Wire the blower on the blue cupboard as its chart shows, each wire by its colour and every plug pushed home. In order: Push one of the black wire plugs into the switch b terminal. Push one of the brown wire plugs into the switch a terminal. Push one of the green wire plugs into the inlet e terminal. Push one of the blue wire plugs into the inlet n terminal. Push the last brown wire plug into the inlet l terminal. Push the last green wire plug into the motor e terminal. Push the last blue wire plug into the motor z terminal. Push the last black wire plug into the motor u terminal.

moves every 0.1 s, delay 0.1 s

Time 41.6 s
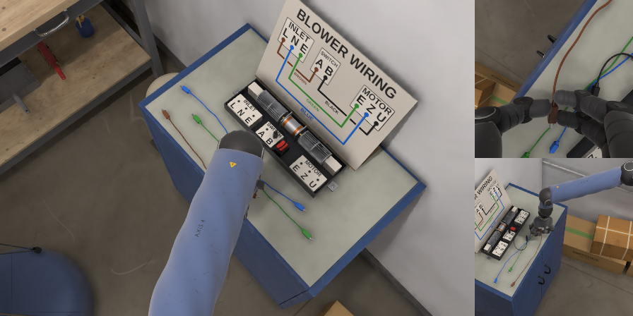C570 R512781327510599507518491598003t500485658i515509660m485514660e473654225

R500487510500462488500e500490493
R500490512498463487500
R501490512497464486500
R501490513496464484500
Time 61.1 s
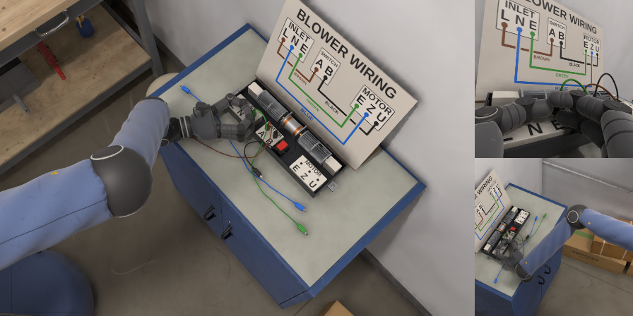C570 R517782386598502522522485404000t500488658i515502655m485514662e453678303

hold
hold
R499504498t500510493m500486492
R499502498t500504497i500499499m500494497
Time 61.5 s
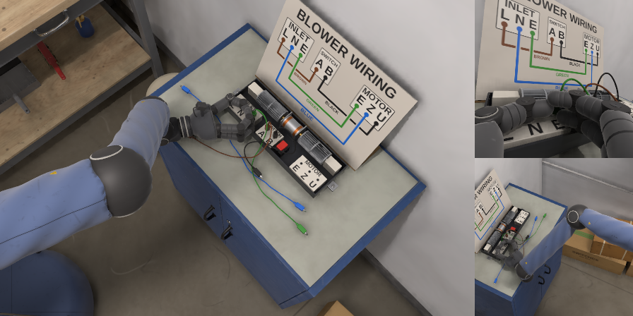C570 R517782386598503522522485404000t500488658i515501656m485515662e453678303

R500500498t500499500i500501500m500501500
R499499497t500498500i500502500m500502500
R499498498t500497500i500504500m500504500
Rt500496500i500505500m500506500
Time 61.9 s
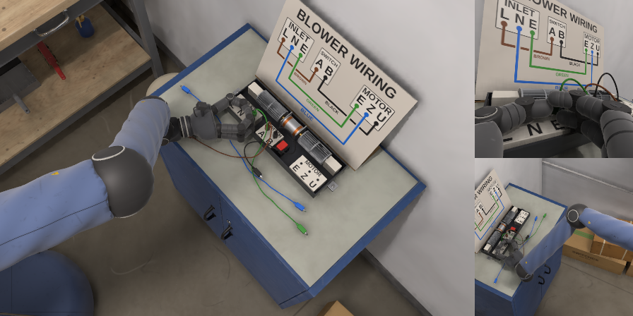C570 R517782386598503522522485404000t500487658i515502656m485514662e453677302

Rt500490501i500514502m500511499
R498499499t500489502i500514504
Rt500489501i500512503m500507498
R498498500i500507502m500500499
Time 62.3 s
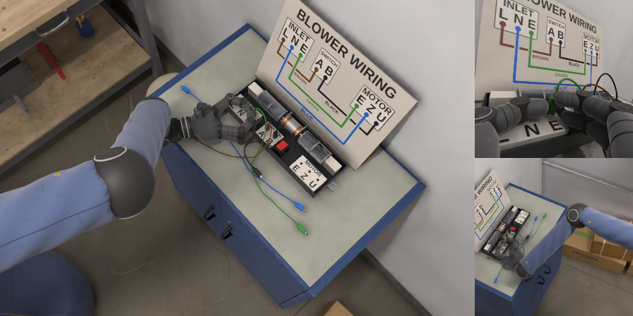C570 R517782385598503522522485404016t500479659i515513657m485523661e453677302

R499497502501500498500m500496500
R502495502502500497500i500502501
R503495502502500497500t500500499
R502494502502500497500t500505500
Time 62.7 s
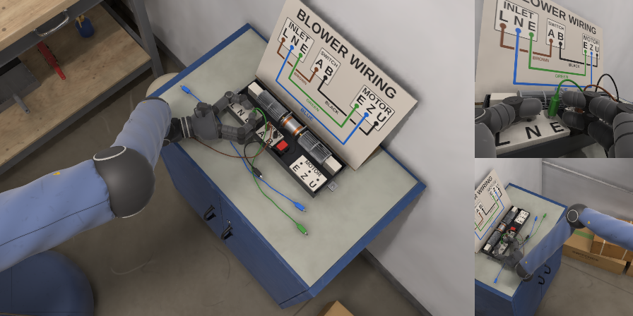C570 R518781386598501522522486403026t500472659i515520659m485522660e453678302

hold
Rt500505500
hold
hold
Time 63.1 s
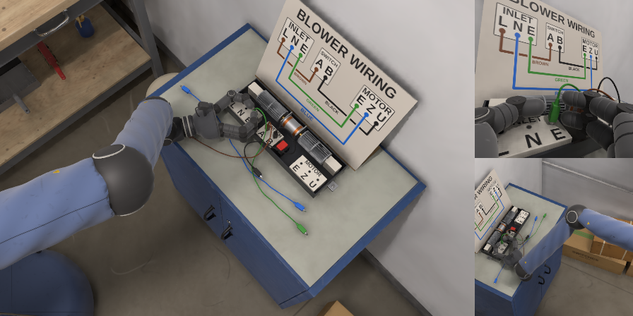C570 R519780387598498522522487403021t500477659i515520660m485521660e452678303

Rt500504500i500495500m500495500
Rt500504500
Rt500504500m500495500
Rt500504500i500495500m500495500
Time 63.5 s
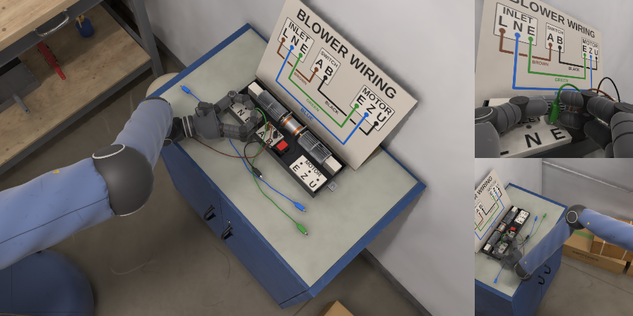C570 R519780386598498522522487403013t500481659i515516660m485517660e452678303

Ri500495500m500495500
Rt500504500m500494500
Rt500499499i500495500m500500499
Rt500499499i500495500
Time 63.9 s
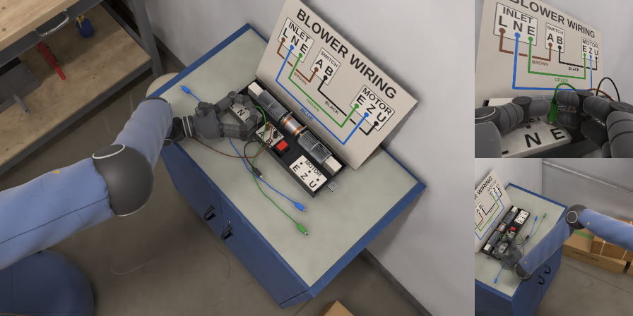C570 R519780386597498522522487403006t500484659i515511660m485514661e452678303

Rt500501499i500500499m500497499
Rt500504498i500500499m500495498
Rt500505498
Ri500499499
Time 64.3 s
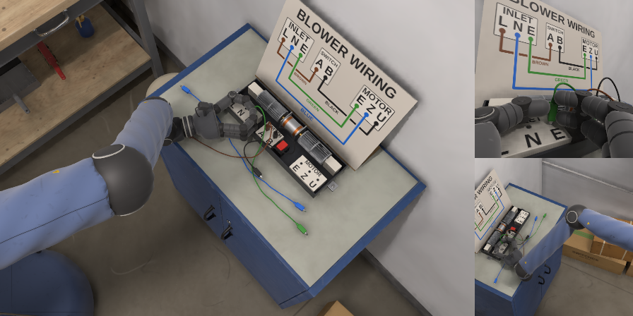C570 R519780386597498522522487403006t500483659i515510659m485514661e452678303

hold
Ri500498499
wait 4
Rt500504498
Ri500497498
hold
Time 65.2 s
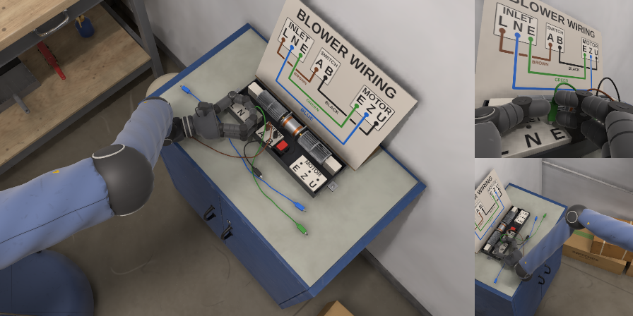C570 R519780386597498522522487403005t500484659i515510659m485513660e452678303

Rm500495498
hold
R499499499t500507496i500495497m500493497
R498501499t500511493i500492495m500490495
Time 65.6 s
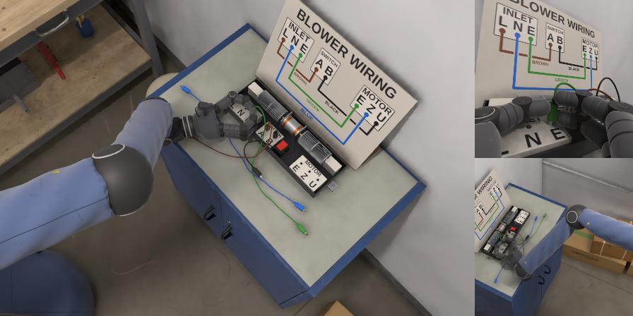C570 R519780386597498522522487403005t500484659i515510659m485513660e452678303

R498504499t500514492i500489494m500488494
R497506498t500514492i500490495m500487494
R497509498
R498510498t500515491
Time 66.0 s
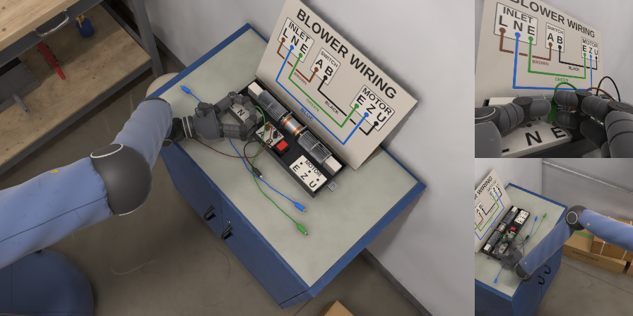C570 R519781386597498522522487403004t500485659i515510659m485512660e452678304

R498509498i500489494m500487493
R498508498
hold
hold
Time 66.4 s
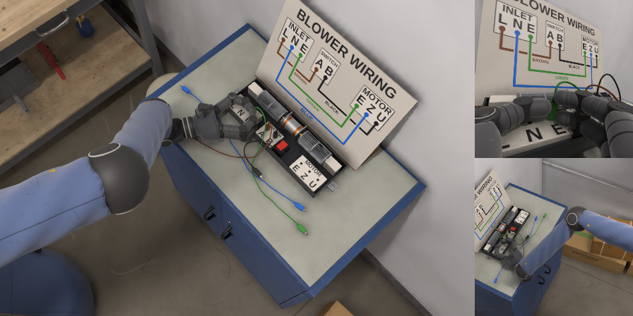C570 R519782386598498522522488403004t500485659i515510660m485512660e451679304

R498506498t500513492i500490495m500488494
R498504498t500510494i500493496m500490495
R498502499t500508496i500495498m500492497
R498499499t500506497i500496499m500494498
R498497499t500505498i500497499m500495498
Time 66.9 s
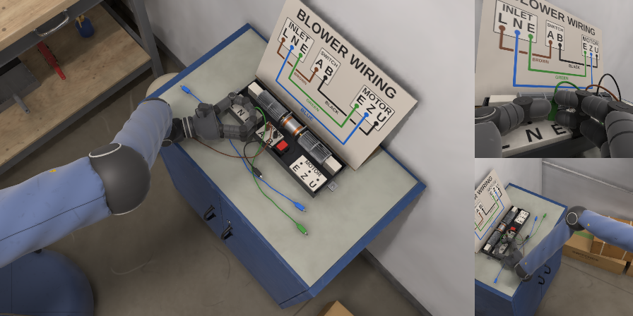C570 R519782386598499522522488403004t500485659i515510660m485512660e452679304

R499496499t500504498
Ri500498499m500496498
R498496499t500503498
Ri500499499
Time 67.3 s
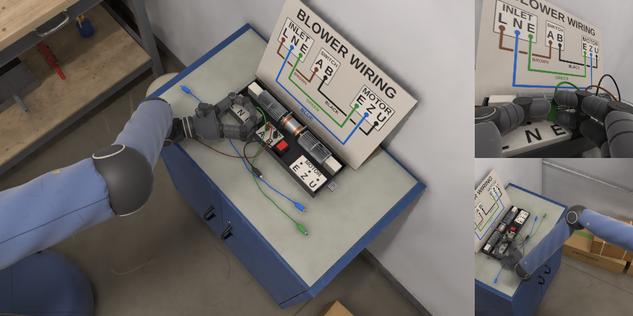C570 R519782386598499522522487403004t500484659i515510660m485513661e452678303

Rm500496499
Rt500503499
Rm500497499
R498496500i500499500
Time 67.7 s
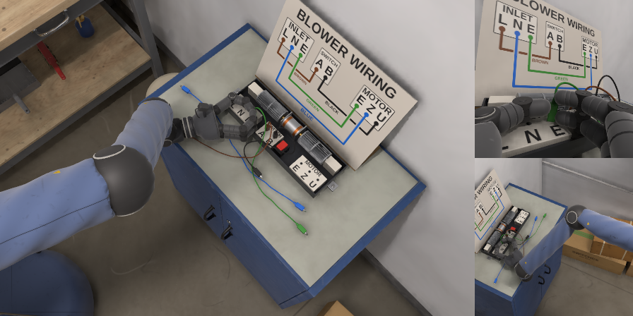C570 R519781386598498522522487403005t500484659i515510660m485513661e452679303

Rt500502499
hold
hold
hold
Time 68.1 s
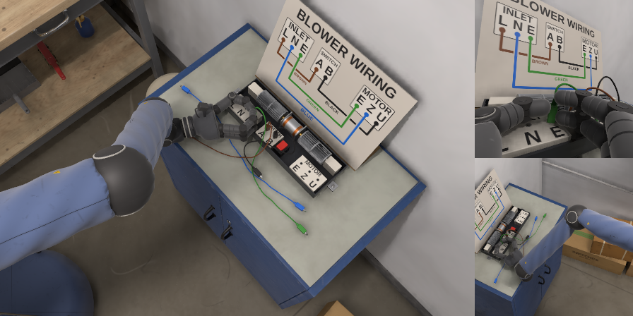C570 R519781386597498522522487403005t500484659i515510660m485513661e452678303

Rt500500499i500502500m500499499
Rt500497499i500507500m500504499
Rt500494500i500510500m500507499
Rt500494500i500509500m500507499
R498498499t500496500
hold
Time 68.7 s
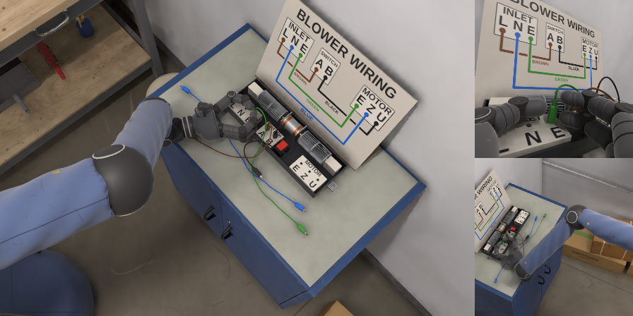C570 R519781386597498522522487403018t500479659i515519660m485519660e452678303

hold
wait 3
R496498499
R493496498
R488492497501500503500
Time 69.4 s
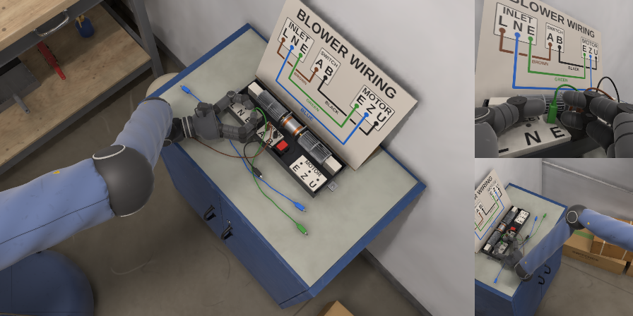C570 R518780386597498522522487403021t500478659i515520660m485521660e453678303

R484487496502499506500
R481480495504497510500
R479476495506496515500
R479476498508496520500e520452479
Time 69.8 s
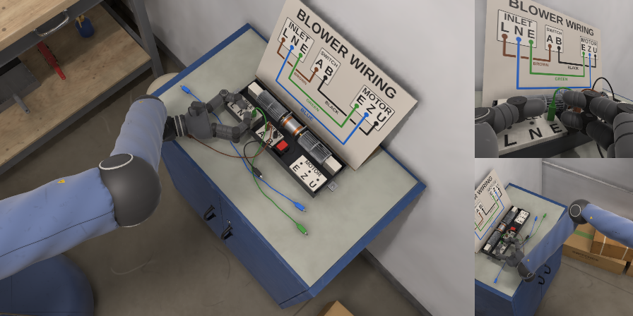C570 R513776385597505524525492403021t500478659i515520660m485521660e457673296

R480479502510496524500e515446481
R482484506511496527500e514445479
R482491508510496529500e515460465
R482494510509497530500e519485449
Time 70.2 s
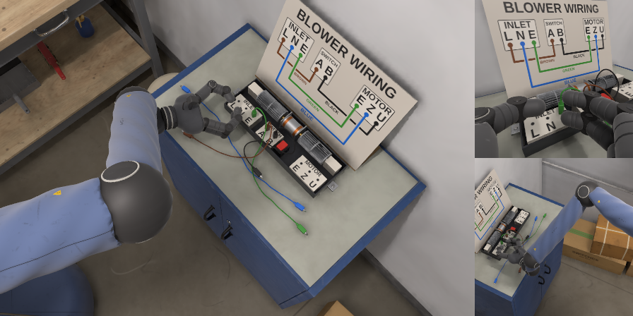C570 R505769386589531532529515405021t500478659i515520660m485521660e464653286

R483494511509498531500e516496449
R482494512508499532500
R480493515507501532500
R479493516506503532500
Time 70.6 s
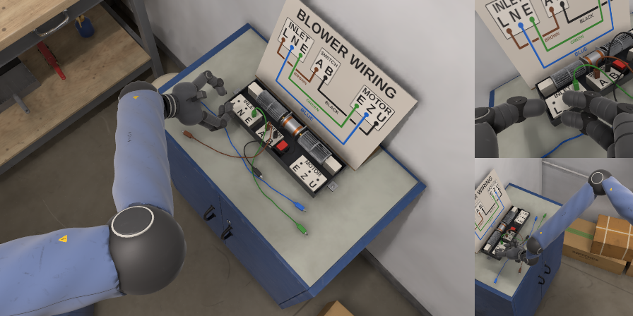C570 R497768391570560540519538409021t500478659i515521660m485521660e470650268

R478495516504504531500
R477497516501507531500
R477500517498509530500e495503519
R475506519494511529500e491504535
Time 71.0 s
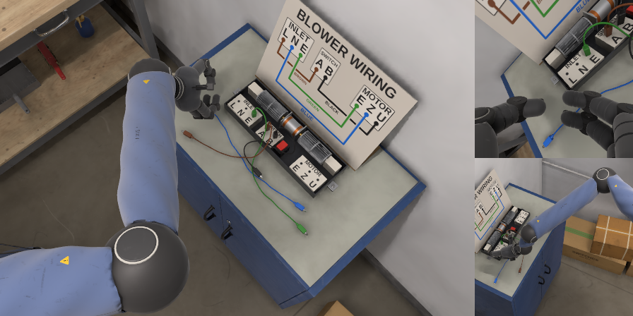C570 R488767397542581541494547412021t500478659i515521660m485521660e471650264

R473511521490512527500
R472516522486514524500
R473521520483515519500
R476524518483514514500e466511574
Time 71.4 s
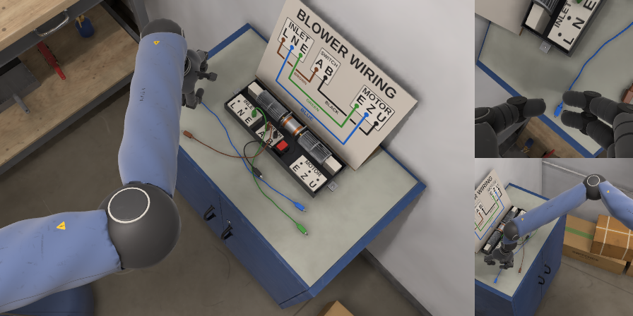C570 R478772405513596526464529411021t500478659i515521660m485521660e466653281

R481525514485511509500
R487525508488508505500
R492524502492505502500
R498517500495503500500
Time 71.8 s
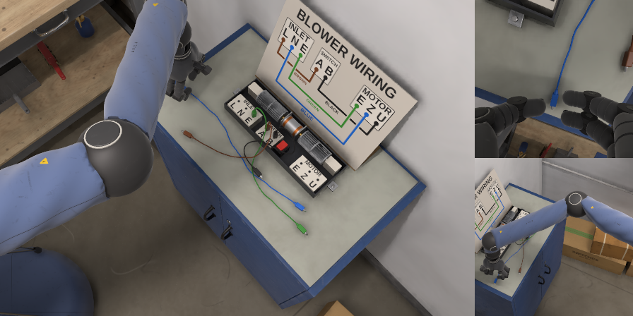C570 R470784411500600504447504416021t500478659i515521660m485521660e454658306

R499512499
R498506500
hold
hold
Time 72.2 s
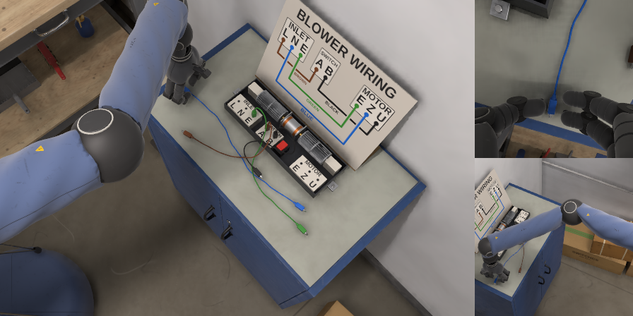C570 R470790411499600500444500417021t500478659i515521660m485521660e450662312

hold
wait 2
R499499500
hold
R499499499
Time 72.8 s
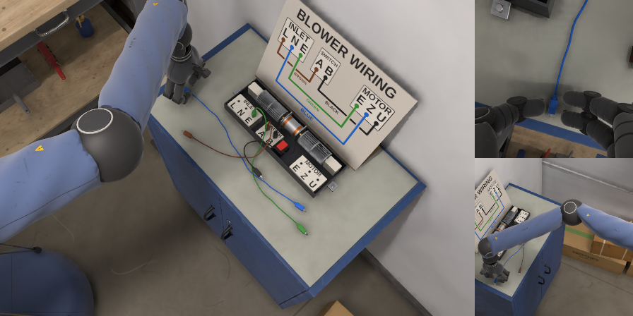C570 R470790411500600500445500417021t500478659i515521660m485521660e450662312

hold
hold
hold
R498502500
R498506501
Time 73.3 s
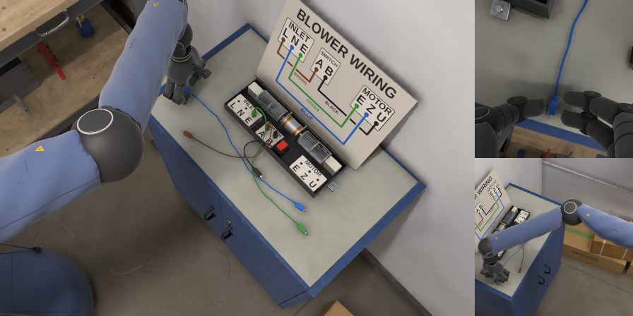C570 R470790411500600500444500417021t500478659i515521660m485521660e450662312

R497509501
R498510500
R498509499
R498506499
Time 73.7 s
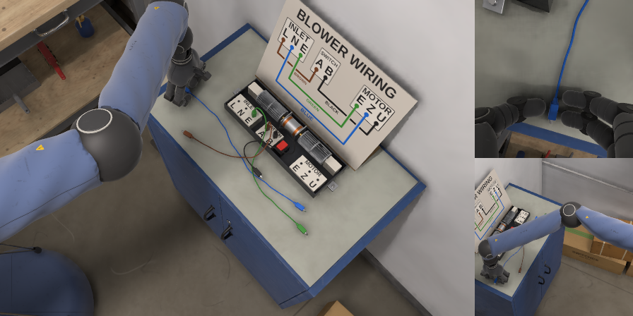C570 R470794411500600500444500417021t500478659i515521660m485521660e449664313

R498502500
hold
hold
Rt500506500i500495500m500495500
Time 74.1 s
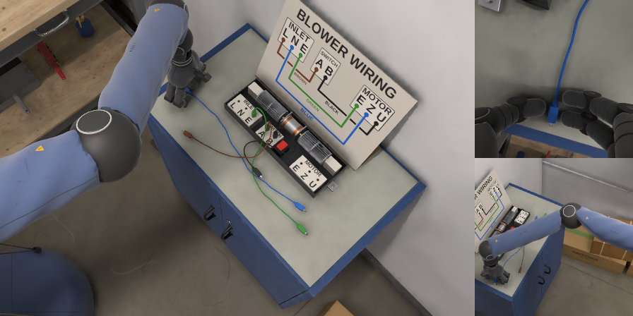C570 R470795411500600500444500417020t500478658i515520660m485521660e449665313

hold
hold
R498500499t500503500i500496500m500496500
Rt500502501i500496501m500496501
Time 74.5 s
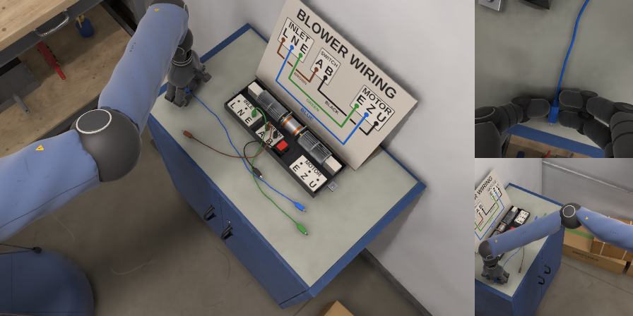C570 R470795412500600500445500417010t500483658i515516659m485516659e449666314

Rt500502501i500496501m500496501
Rt500498501i500496501m500501501
Ri500495500
Rt500498500i500494500
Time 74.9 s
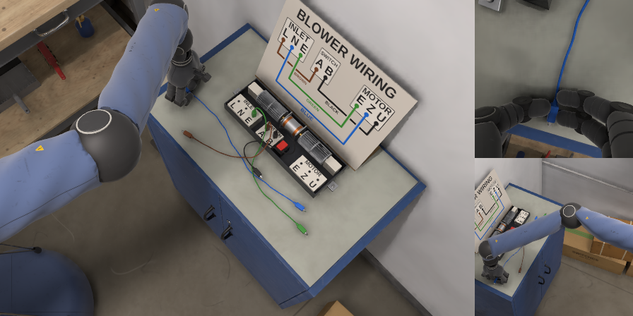C570 R470795412500600500445500417007t500484659i515512660m485514660e449665313

Rm500501500
Rt500501500i500499500
Rt500503499i500499499m500498499
Rt500505498i500498498m500497499
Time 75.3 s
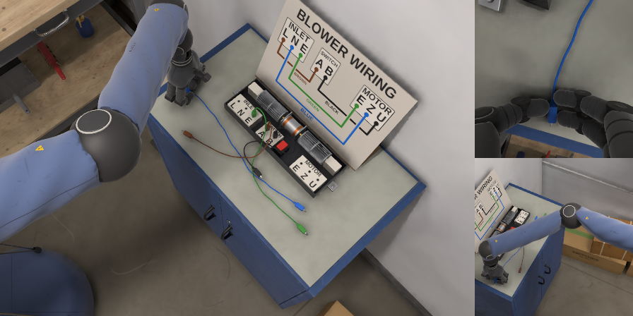C570 R470795412500600500444500417007t500482659i515509660m485515660e449665313

Rt500506497i500497498m500496498
Rt500505498
Rm500496499
hold
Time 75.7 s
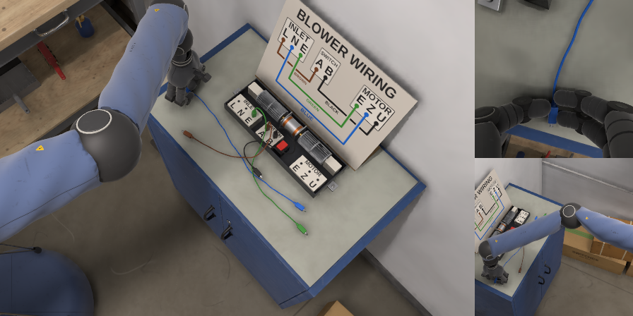C570 R470796412500600500445500417005t500484658i515509659m485514659e449666314

hold
hold
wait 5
R498498500
R498495499
